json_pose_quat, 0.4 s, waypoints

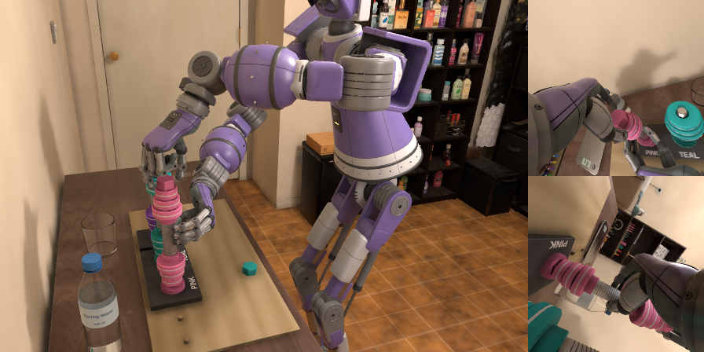R 570 302 158, 88 44 -15, -45 89 0, 26, tips 15 26 125, 21 66 126, 4 67 125, -13 67 121. L 577 304 289, -1 -1 -100, -91 -41 1, 30, tips 15 -16 124, 15 -78 126, 7 -44 74, -10 -40 66. Base. Camera 666 1133 677, -30 -85 -42, -95 32 3
{"right": {"position": [0.570, 0.302, 0.158], "rotation": [0.634, -0.174, 0.738, 0.150], "gripper": 0.026, "thumb": [0.015, 0.026, 0.125], "index": [0.021, 0.066, 0.126], "middle": [0.004, 0.067, 0.125], "ring": [-0.013, 0.067, 0.121]}, "left": {"position": [0.577, 0.304, 0.289], "rotation": [0.004, 0.839, -0.544, 0.000], "gripper": 0.030, "thumb": [0.015, -0.016, 0.124], "index": [0.015, -0.078, 0.126], "middle": [0.007, -0.044, 0.074], "ring": [-0.010, -0.040, 0.066]}, "base": [0.000, 0.000, 0.000]}

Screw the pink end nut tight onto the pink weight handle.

{"right": {"rotation": [0.633, -0.174, 0.739, 0.149], "gripper": 0.022, "thumb": [0.015, 0.028, 0.124], "index": [0.021, 0.065, 0.125], "ring": [-0.013, 0.066, 0.121]}, "left": {"position": [0.578, 0.304, 0.289], "rotation": [0.002, 0.993, -0.120, -0.003], "gripper": 0.028, "thumb": [0.015, -0.018, 0.124], "index": [0.015, -0.076, 0.126]}}
